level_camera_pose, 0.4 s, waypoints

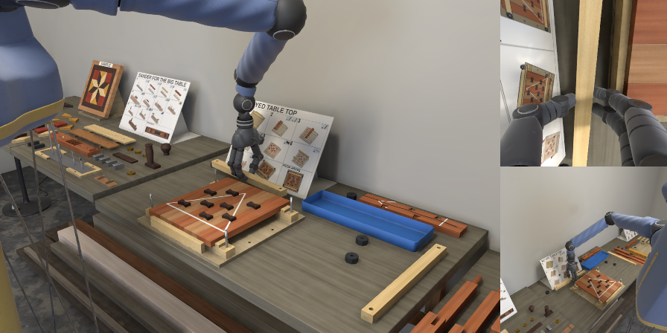R -26 667 1598, 1 100 0, -75 1 -66, 23, tips 0 -23 175, 15 23 178, -15 23 178. Base. Camera 724, -1 37 93, 100 2 0
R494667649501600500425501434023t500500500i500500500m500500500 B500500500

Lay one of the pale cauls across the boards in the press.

R480645623500600500426500432009t500526488i500477492m500477491
